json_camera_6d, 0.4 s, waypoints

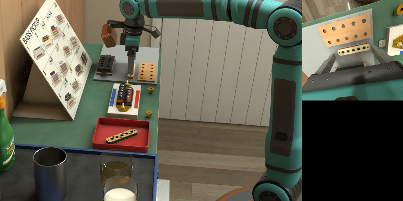R -71 -135 1845, -7 86 50, -4 50 -87, 110. Camera 858, 7 -86 -50
{"arm": {"position": [-0.071, -0.135, 1.845], "rotation": [0.997, 0.077, 0.000, -0.039, 0.497, -0.867], "gripper": 0.110}}

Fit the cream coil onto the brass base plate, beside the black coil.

{"arm": {"position": [-0.071, -0.134, 1.843], "rotation": [0.997, 0.078, 0.000, -0.039, 0.498, -0.867], "gripper": 0.110}}
